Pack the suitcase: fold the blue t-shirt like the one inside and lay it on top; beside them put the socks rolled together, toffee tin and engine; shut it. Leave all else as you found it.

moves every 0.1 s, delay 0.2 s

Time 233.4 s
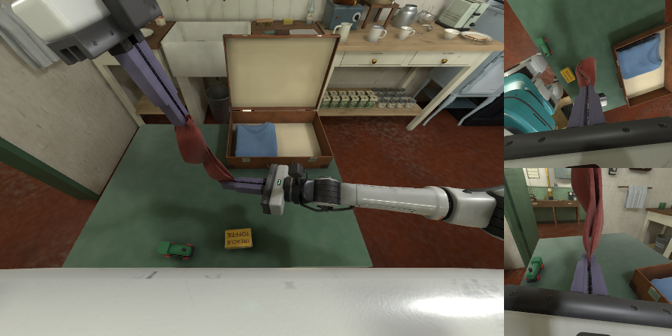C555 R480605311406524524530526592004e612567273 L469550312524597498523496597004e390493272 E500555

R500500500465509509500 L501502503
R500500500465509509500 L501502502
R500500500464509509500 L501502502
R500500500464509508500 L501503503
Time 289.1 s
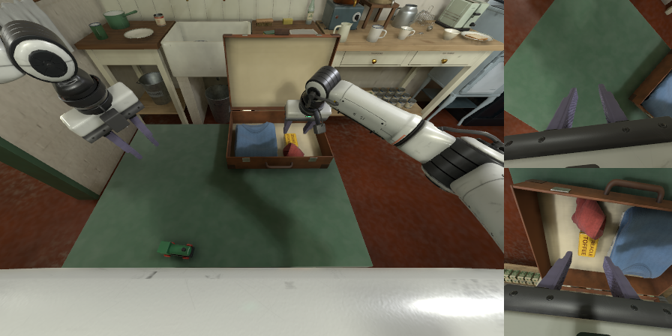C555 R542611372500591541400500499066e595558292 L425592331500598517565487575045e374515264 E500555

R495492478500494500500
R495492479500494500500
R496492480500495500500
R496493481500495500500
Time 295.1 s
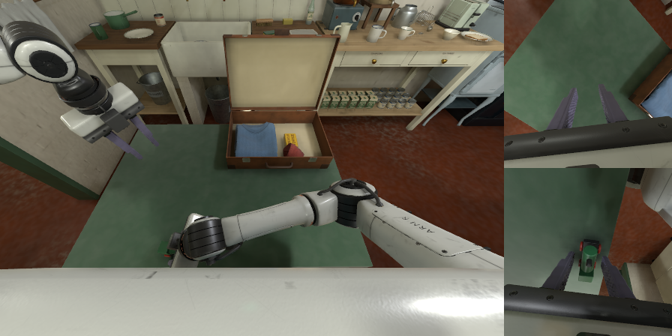C555 R445636272448585506488500401057e553583286 L424592331500598517565487575045e374515265 E500555

hold
hold
R500500500500500500496
hold
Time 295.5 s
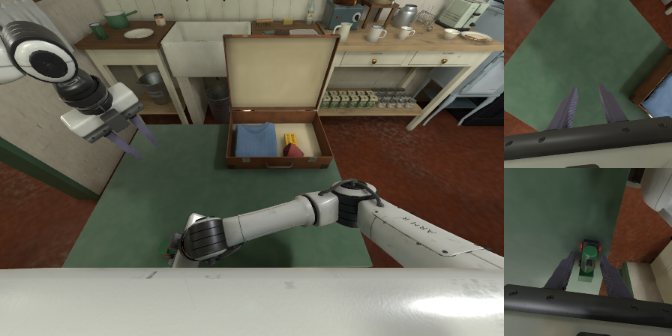C555 R445636272447584506488500401049e553583286 L424592331500598517565487575045e374515265 E500555

R500500500500500500496
hold
R500500500500500500496
hold
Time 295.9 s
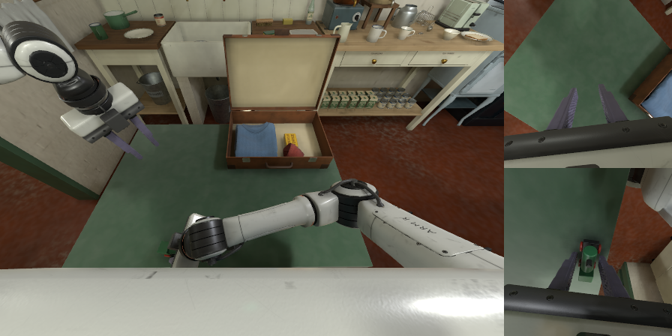C555 R445636272447584506488500401045e553583286 L424592331500598517565487575045e374515265 E500555

R500500500500500500496
hold
R500500500500500500496
hold
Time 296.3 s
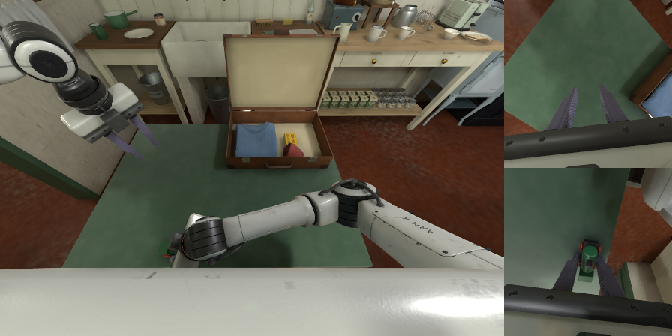C555 R445636272447585506488500401033e553583286 L424592331500598517565487575045e374515265 E500555

R500500500500500500496
hold
R500500500500500500496
hold
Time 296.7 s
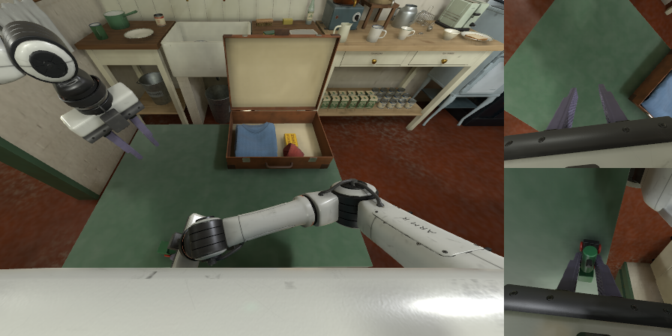C555 R445636272447585506488500401029e553583286 L424592331500598517565487575045e374515265 E500555

R500500500500500500496
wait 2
R503487501
R506474502501500499500
R508470503
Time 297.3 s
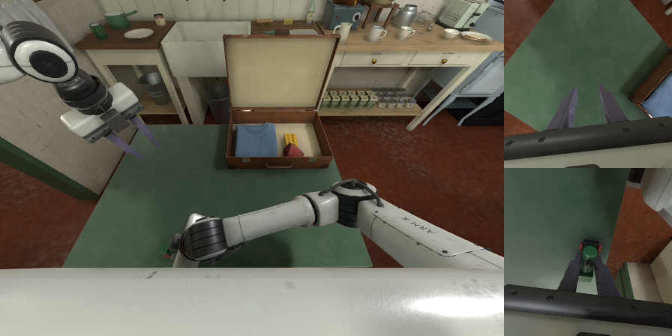C555 R445634272447584506488500401027e554582287 L424592331500598517565487575045e374515265 E500555

R509472504
R516478508500503500500
R523484513500506500500
R527487514500506500500
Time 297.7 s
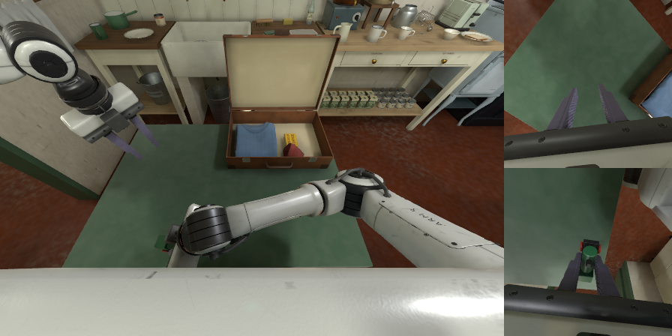C555 R450622274448585508486501401027e556578290 L425592331500598517565487575045e374515264 E500555

R528487514500506500500
R528487514500507500500
R528487515500507500500
R529487516500508499500e525490503
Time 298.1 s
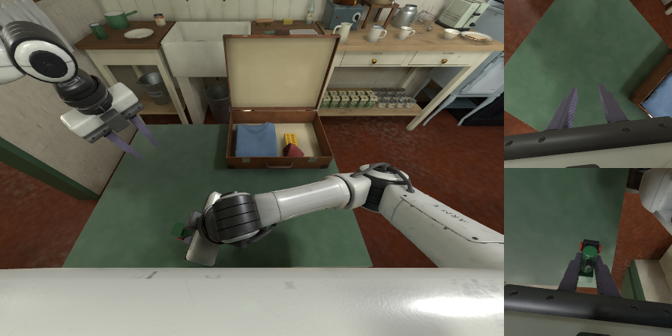C555 R464615281448585514475500403027e568576291 L424592331500598517565486575045e374515264 E500555

R529488517500508499500
R530491519500509500500
R530494521500510500500
R531495523500510500500
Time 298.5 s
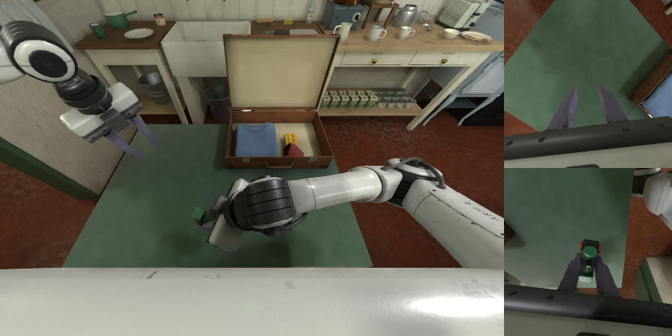C555 R476611288451585520464500407027e580572291 L425592331500598517565486575045e374515264 E500555

R532495523500511500500
R532495523500511500500
R533494524500511500500
R533494524500511499500
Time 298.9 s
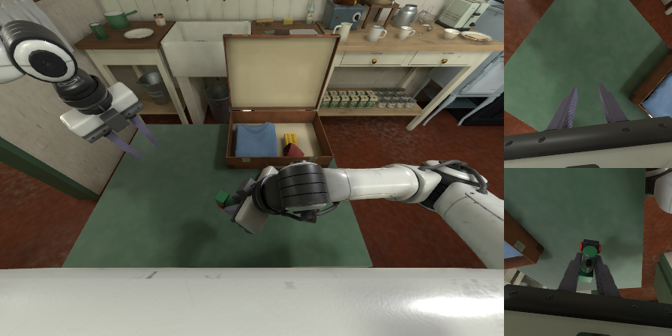C555 R490609298454585527449500414027e593569287 L424592331500598517565486575045e374515264 E500555

R534495524500511499500
R534494525500512500500
R534494525500512500500
R535495525500512500500e523487487
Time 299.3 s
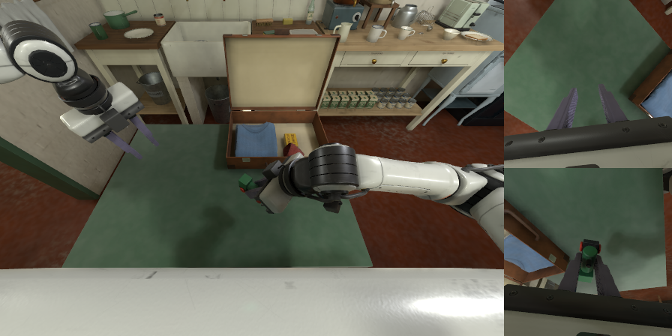C555 R505606309460585534435500424027e605565282 L424592331500598517565486575045e374515264 E500555

R534495526501512500500e521487487
R531497530501512500500
R528501533500512499500
R527502534500512499500
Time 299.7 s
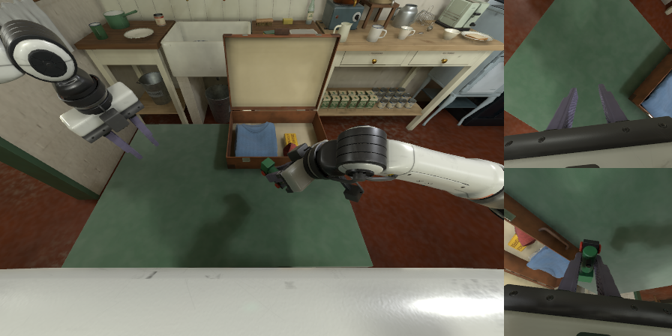C555 R520604321466585542422500437027e614560276 L424592331500598518565486575045e374515265 E500555

R527501534501512500500
R526502533501512500500
R526502533500512500500
R526501533500512500500
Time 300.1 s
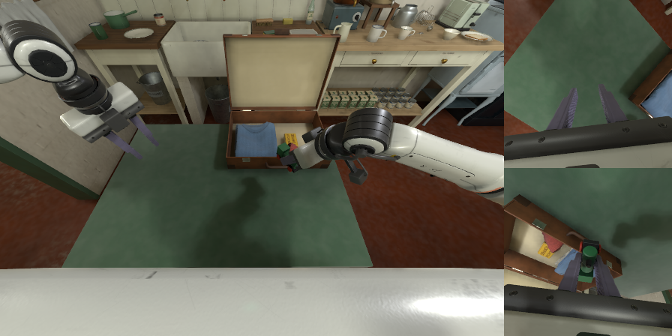C555 R531605336475585547412500452027e616559274 L424592331500598517565487575045e374515265 E500555

R526501532500512500500
R526501531501512500500
R525501531501512500500
R524501531501511500500
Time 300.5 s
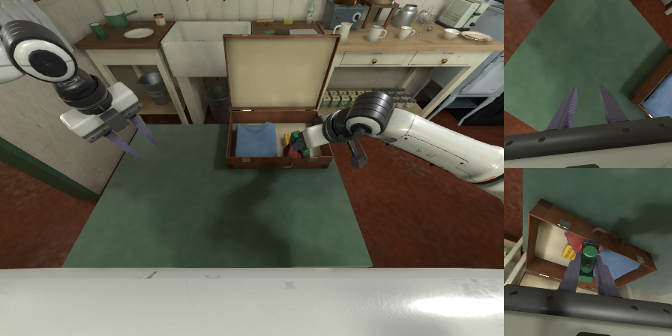C555 R545606352485585551404500471027e616558275 L424592331500598517565487575045e374515264 E500555

R523501530500510500500e495496507
R520503530500510500500e493497509
R517506530501509499500
R513510530501507499500
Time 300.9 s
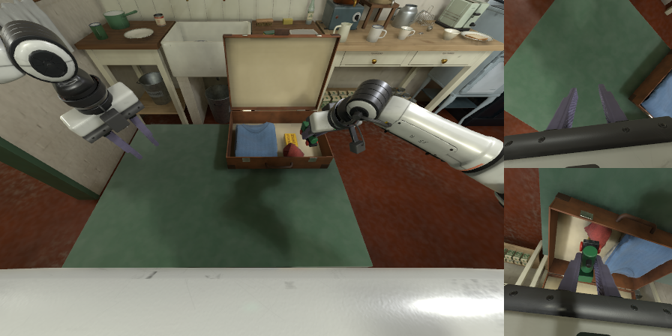C555 R553607364492585552401500485027e614558278 L424592331500598518565487575045e374515265 E500555

R510511530501505500500
R508512530501505500500
R508512530500505500500
R507512530500505500500
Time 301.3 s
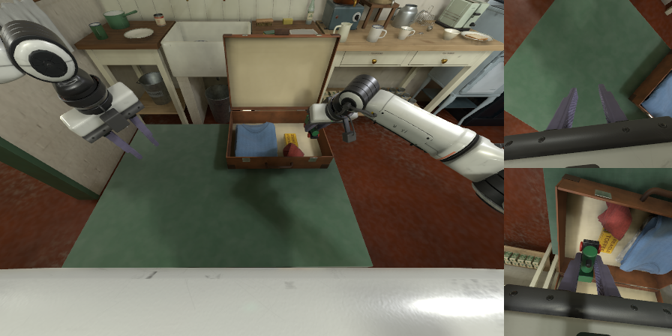C555 R558612377497585553400500494027e607559283 L424592331500598517565487575045e374515264 E500555

R507513528501505500500
R504518521
R502524515
R500528512
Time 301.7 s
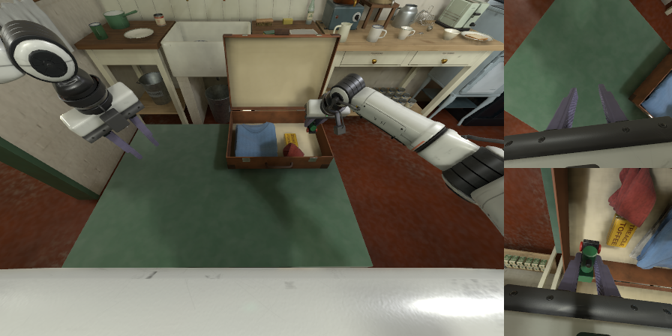C555 R561620390500585553400500501027e599561288 L424592331500598517565487575045e374515264 E500555

R499526511
R500516506
hold
R500500500
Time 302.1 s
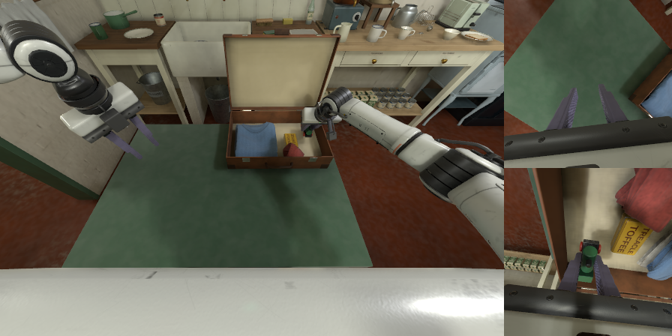C555 R561629393501585553400500501027e594564290 L424592331500598517565487575045e374515264 E500555

hold
hold
R499501500
R499503500
R500505500
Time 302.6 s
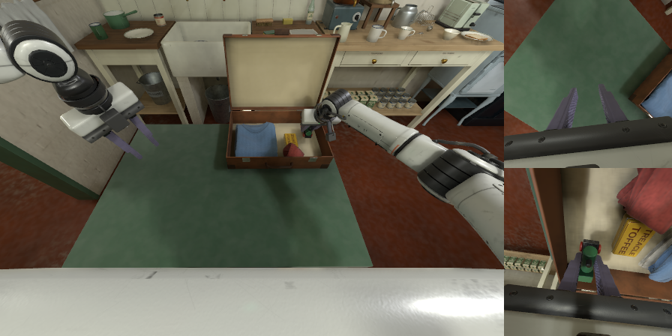C555 R561629393501585553400500501027e593564290 L424592331500598517565487575045e374515264 E500555

R500505500
R500505500
R500506499499501500500
R501506499
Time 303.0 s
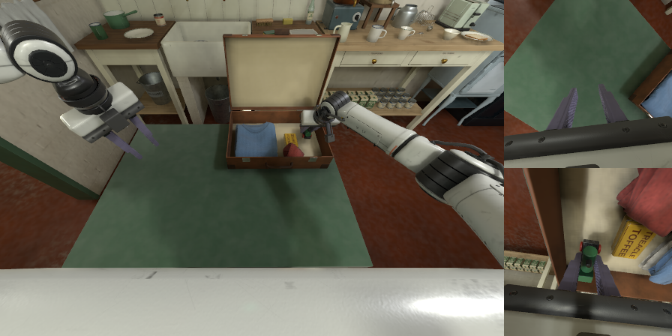C555 R561631394500584554400500500027e593565290 L424592331500598517565487575045e374515264 E500555

R500506500
R500505500
R500505500
R500504500
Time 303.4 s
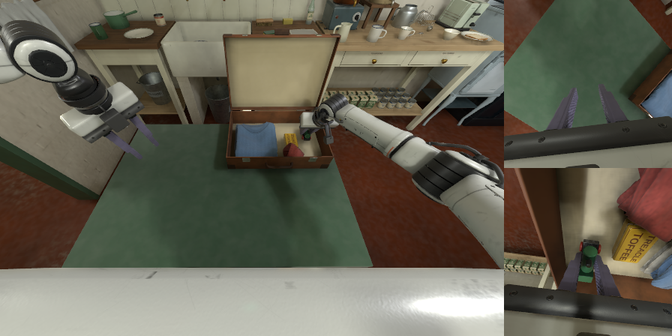C555 R561634393501585553400500501027e592566290 L424592331500598517565487575045e374515264 E500555

R499504500
hold
R500501500
hold
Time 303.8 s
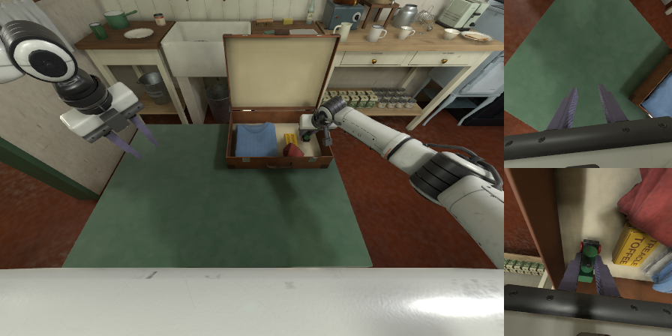C555 R561635393501585553400500501027e591566290 L424592331500598517565487575045e374515265 E500555

hold
R500501500500500500518
hold
hold
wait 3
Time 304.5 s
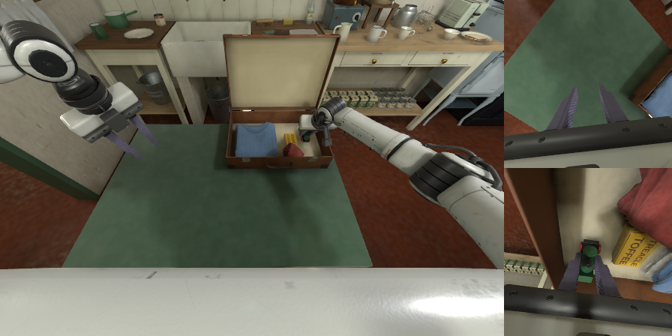C555 R561635393501585553400500501033e591566290 L424592331500598517565487575045e374515265 E500555

R500493500
R500483499
R501475499
R500474498
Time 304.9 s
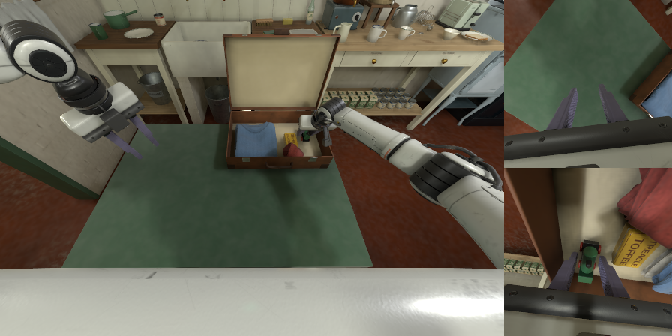C555 R561633393501585553400500501045e592565290 L424592331500598517565487575045e374515264 E500555

R499474498500499500503
R497473497501499500500
R496473496502500500507
R494473496503500500500
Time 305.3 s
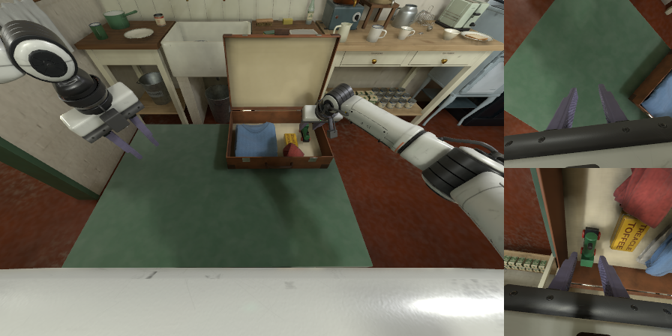C555 R561622392500584553400500501045e596561290 L424592331500598517565487575045e374515264 E500555

R493472496504500500504
R492471496504500501500
R491470498504500500503
R489470501505500500500
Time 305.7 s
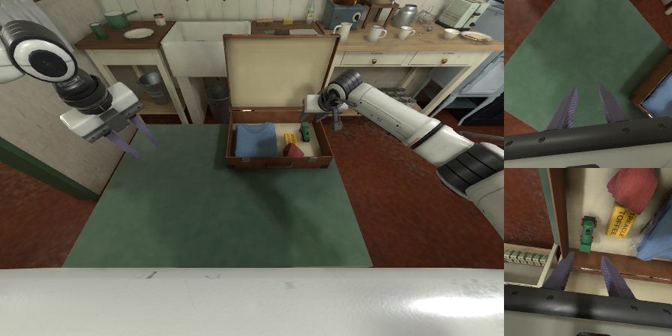C555 R558609390500582558400500501056e600558289 L424592331500598517565487575045e374515264 E500555

R487469502505500500503
R487469502505500500500
R486468502505500500504
R487468502505500500500
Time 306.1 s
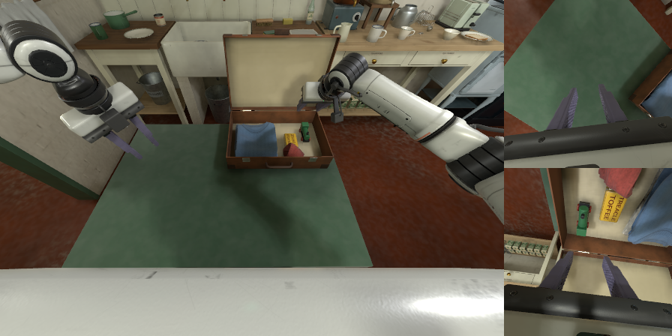C555 R553595391500577564400500501062e600555290 L424592331500598517565487575045e374515264 E500555

R487467503505500500503
R486468502505500500500
R486467502506500500504
R487468502506500500500
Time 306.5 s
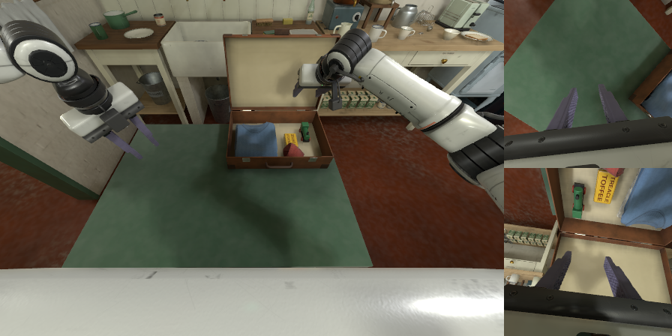C555 R547581392500572570400500501069e597551293 L424592331500598517565487575045e374515264 E500555

R487469503505500500500
R487470505505500500500e492486507
R487472510505500500500
R487475514504500500500
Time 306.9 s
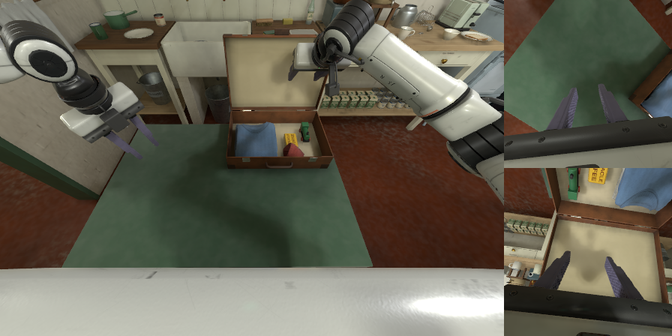C555 R541567393500566575400500501073e594546296 L424592331500598517565487575045e374515265 E500555

R487477517504500500503
R487478517505500500500
R488479516504500500500
R488479516504500500500
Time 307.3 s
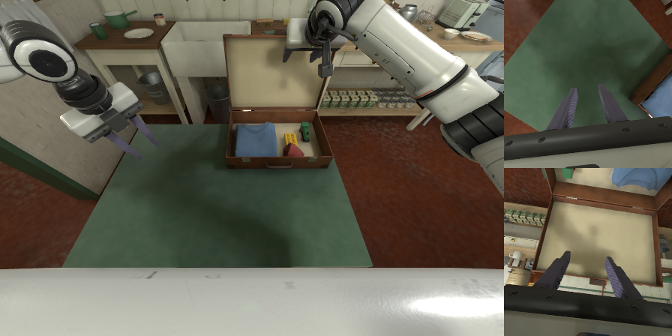C555 R536556399501561580400500501073e587541299 L424592331500598517565487575045e374515264 E500555

R488479516504500500500
R489479515504500500500
R489480514504500500500
R489480514504500500500
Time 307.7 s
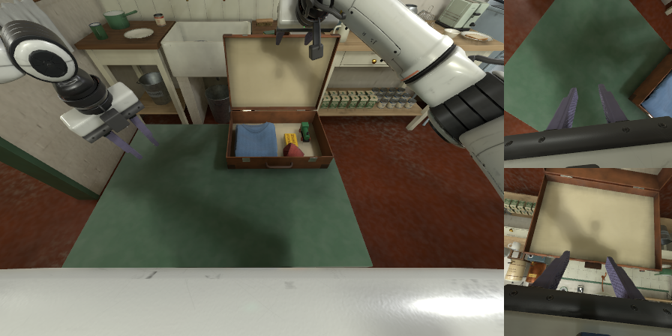C555 R530547406501556583400500501076e579536302 L424592331500598517565487575045e374515265 E500555

R492485511503500500500
R496493506
hold
hold
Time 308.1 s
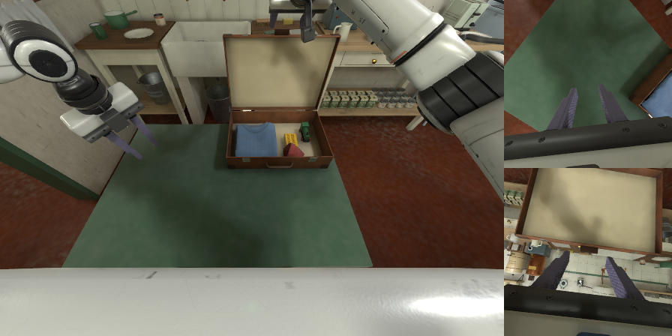C555 R526539411501552585400500501076e574532303 L425592331500598517565487575045e374515265 E500555

hold
R500501501501500500497
R500502503501500500497
R500503504
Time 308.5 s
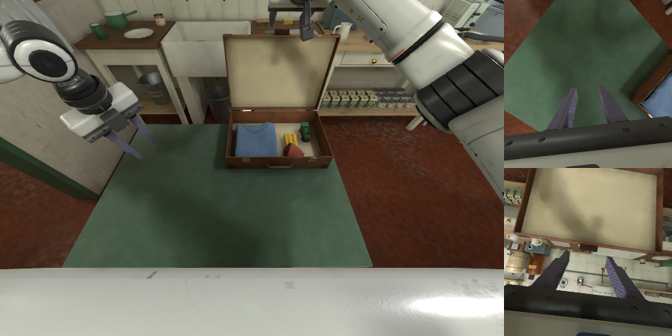C555 R526539412501552585400500501076e574532303 L424592331500598517565487575045e374515265 E500555

R500503505
R500503505
R500503504
R499503504
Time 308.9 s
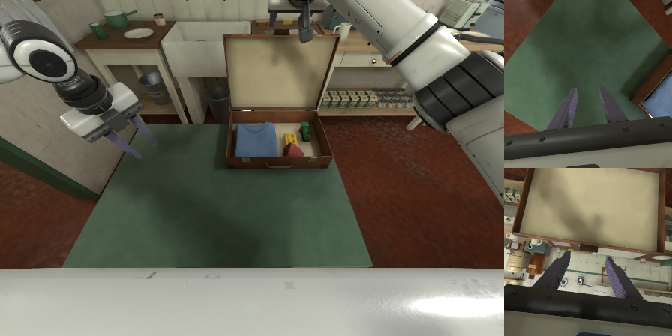C555 R526541414501551586400500501073e573533304 L424592331500598517565487575045e374515264 E500555

R500503505
R501503505
R500503505500499500500
R500503505
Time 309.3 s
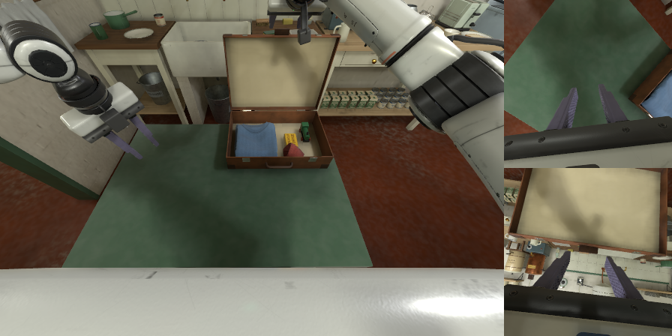C555 R526542416501551586400500501073e571533304 L424592331500598517565487575045e374515264 E500555

R500503504
R500503504
R499503505500500500497
R499503505
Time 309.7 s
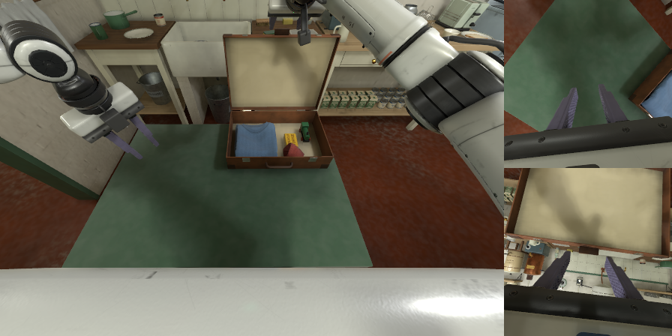C555 R526543418500552586400500500073e570533304 L424592331500598517565487575045e374515264 E500555

R500502505
R501502505
R500502505
R500503505
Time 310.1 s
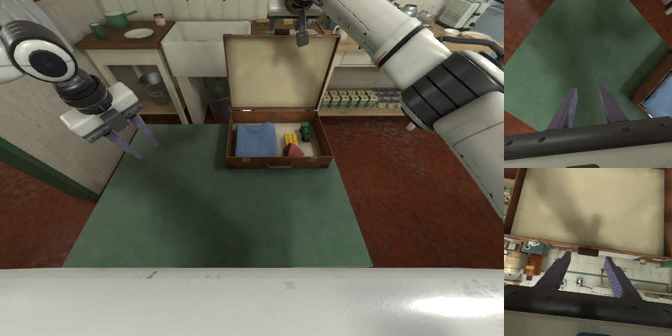C555 R526545420500552586400500500070e568533304 L424592331500598517565487575045e374515264 E500555

R500503505
R500503505
R500502505
R500502505
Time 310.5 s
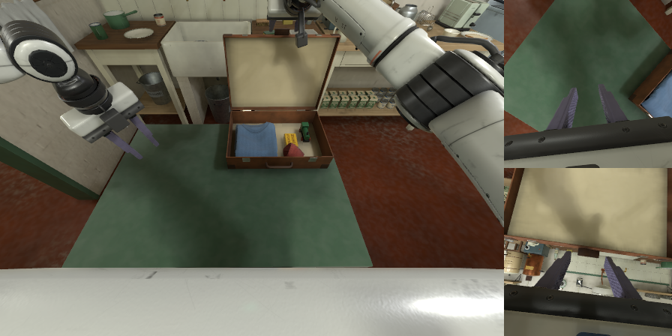C555 R526546422500552586400500500070e566532304 L424592331500598517565487575045e374515264 E500555

R499503504
R500503504
R500503505
R500502505
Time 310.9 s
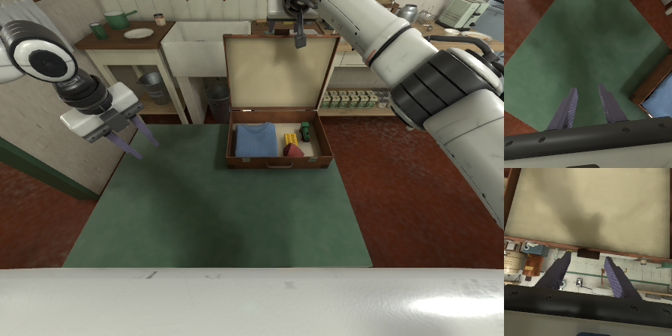C555 R526547424500552586400500500070e564532305 L424592331500598517565487575045e374515264 E500555

R500503505501499500497
R500503505
R501503505
R500502505
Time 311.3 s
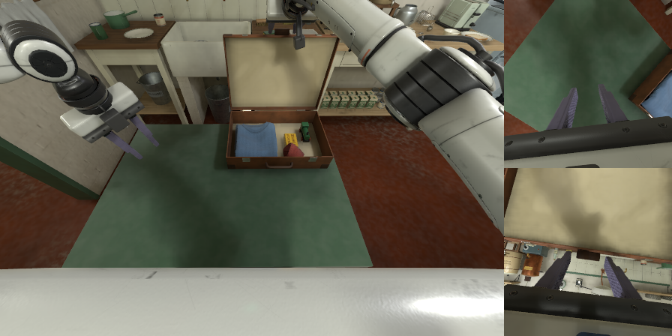C555 R526548427499551586400500499070e562532305 L424592331500598517565487575045e374515265 E500555

R499502504
R499502502
hold
hold
